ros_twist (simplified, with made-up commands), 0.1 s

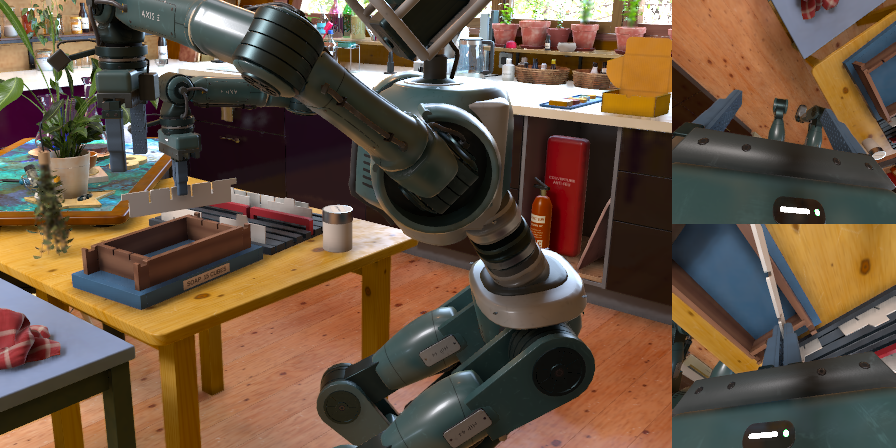R 515 -301 152, 0 0 -100, 54 -84 0, 2. L 482 195 331, 0 0 -100, 0 -100 0, 110. Base. Camera 184 1298 564, 0 -96 -29, -100 0 0

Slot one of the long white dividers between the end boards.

right_twist: {linear: {x: 0.035, y: 0.104, z: -0.002}, angular: {x: 0.01, y: 0.00, z: 0.76}}
right_gripper: {position: 0.000}
left_twist: {linear: {x: 0.000, y: 0.000, z: 0.000}, angular: {x: 0.00, y: 0.00, z: 0.00}}
left_gripper: {position: 0.110}
cmd_vel: {linear: {x: 0.000, y: 0.000}, angular: {z: 0.00}}
